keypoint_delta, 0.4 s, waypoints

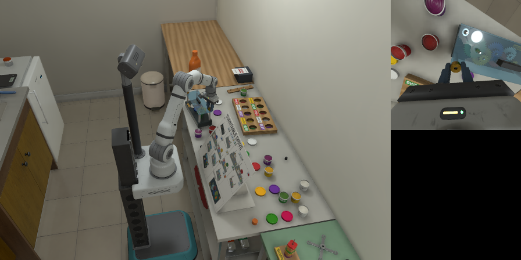R 118 1319 1675, 1 100 0, -67 1 75, 24. Base. Camera 1462, 1 67 74, 100 -1 0

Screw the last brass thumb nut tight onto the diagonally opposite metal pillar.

R500500497461502497536500509 B500500500
